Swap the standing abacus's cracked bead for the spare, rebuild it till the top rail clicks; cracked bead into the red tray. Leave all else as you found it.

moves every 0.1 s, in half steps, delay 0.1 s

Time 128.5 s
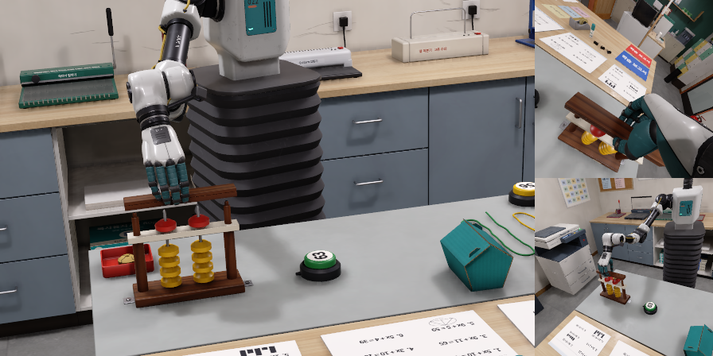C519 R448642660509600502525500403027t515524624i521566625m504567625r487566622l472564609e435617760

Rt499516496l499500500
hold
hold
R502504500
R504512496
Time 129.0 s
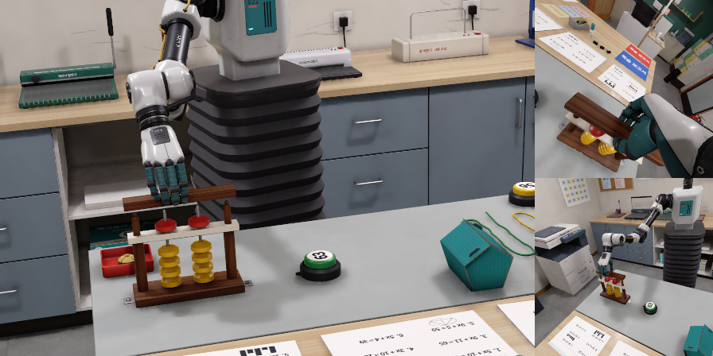C519 R448642661509600502525499403027t515524624i521566625m504567625r487566622l472564609e435616760

R504516498
R502514500
hold
R500500504
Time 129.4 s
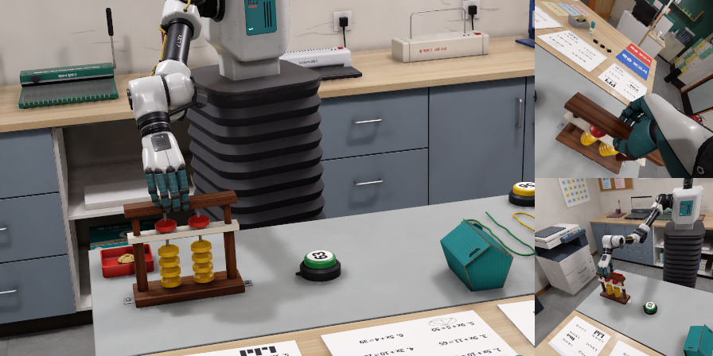C519 R449646660509600502525500403027t515524624i521566625m504567625r487566622l472564609e436616760

hold
hold
hold
Rt501530490i499483495m501492497r501495499l501498500
R500498504t504547476i498474489m501487494r501493498
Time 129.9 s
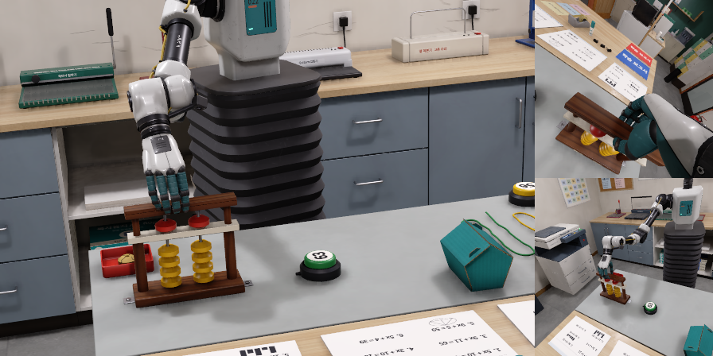C519 R448646660509600502525499403027t515524624i521566625m504567625r487566622l472564609e436617760

R500504504t506553469i498469486m501485493r501492497l500497500
R500510502t507554468i501468485m500484493r501492497l500497500
R500516502l500496499
R502522502t506553468l500497500
